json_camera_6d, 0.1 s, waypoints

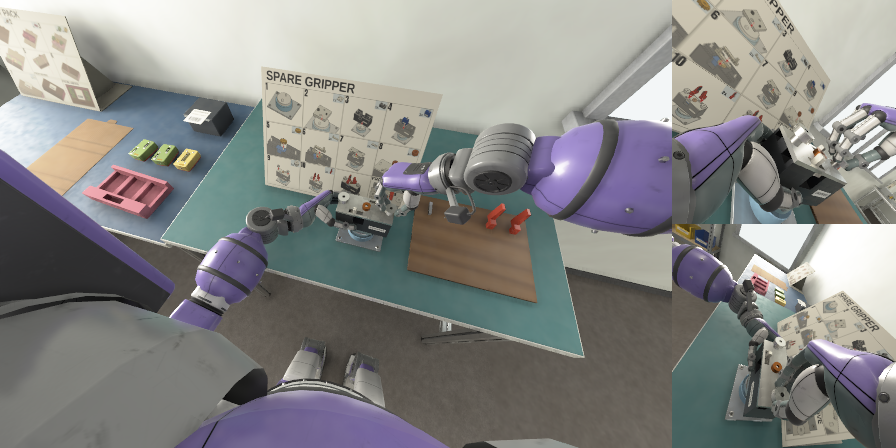R 122 -35 492, 0 48 87, -78 -55 30, 17, tips 16 31 124, 24 62 125, 6 62 125, -10 43 56. L 48 -23 564, 94 34 3, -29 84 -46, 50, tips 16 -14 124, 21 -79 126, 4 -79 125, -12 -79 122. Base. Head 15 61. Camera 1403, 0 -48 -87
{"right": {"position": [0.122, -0.035, 0.492], "rotation": [-0.625, 0.683, -0.377, -0.780, -0.547, 0.304], "gripper": 0.017, "thumb": [0.016, 0.031, 0.124], "index": [0.024, 0.062, 0.125], "middle": [0.006, 0.062, 0.125], "ring": [-0.010, 0.043, 0.056]}, "left": {"position": [0.048, -0.023, 0.564], "rotation": [0.183, -0.422, -0.888, -0.293, 0.839, -0.459], "gripper": 0.050, "thumb": [0.016, -0.014, 0.124], "index": [0.021, -0.079, 0.126], "middle": [0.004, -0.079, 0.125], "ring": [-0.012, -0.079, 0.122]}, "base": [0.000, 0.000, 0.000], "head": [0.261, 1.065]}

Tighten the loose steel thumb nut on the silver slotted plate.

{"right": {"position": [0.121, -0.036, 0.493], "rotation": [-0.863, 0.444, -0.243, -0.506, -0.755, 0.417], "gripper": 0.002, "thumb": [0.018, 0.049, 0.118], "index": [0.022, 0.053, 0.122], "middle": [0.005, 0.055, 0.122], "ring": [-0.010, 0.043, 0.056]}, "left": {"position": [0.048, -0.021, 0.565], "rotation": [0.186, -0.424, -0.886, -0.293, 0.837, -0.462], "gripper": 0.035, "thumb": [0.016, -0.051, 0.114], "index": [0.020, -0.057, 0.121], "middle": [0.004, -0.068, 0.122], "ring": [-0.012, -0.075, 0.121]}, "base": [0.000, 0.000, 0.000], "head": [0.261, 1.060]}
